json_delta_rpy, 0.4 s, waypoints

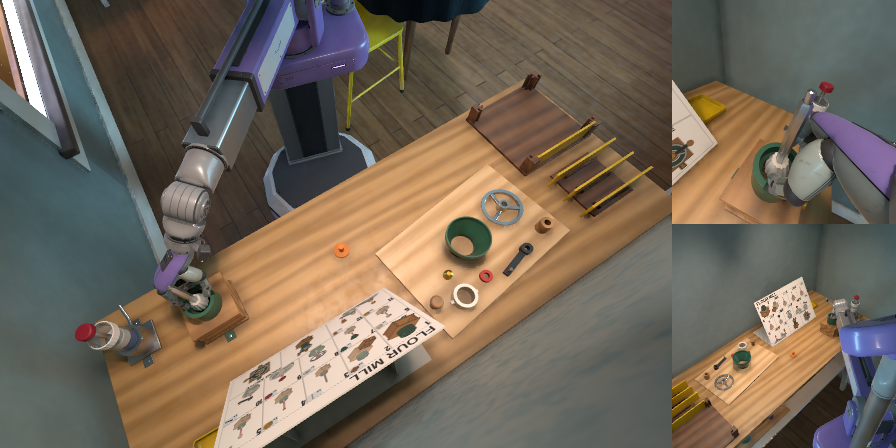R 736 -362 137, 36 13 -93, 32 -95 -1, 15, tips 15 23 122, 15 71 123, 7 35 84, -8 30 75, -18 31 66. Base. Camera 980 -56 843, -42 4 -91, 25 97 -8

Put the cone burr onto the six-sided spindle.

{"arm": {"position": {"x": -0.4, "y": -0.1, "z": 10.8}, "grip": 0.22, "thumb": {"thumb_x": 0.0, "thumb_y": -3.0, "thumb_z": 1.0}, "index": {"index_x": -1.2, "index_y": 3.7, "index_z": -0.1}, "middle": {"middle_x": -1.0, "middle_y": 1.2, "middle_z": 2.5}, "ring": {"ring_x": -0.2, "ring_y": 1.1, "ring_z": 2.8}, "little": {"little_x": 0.0, "little_y": 1.1, "little_z": 4.1}}}
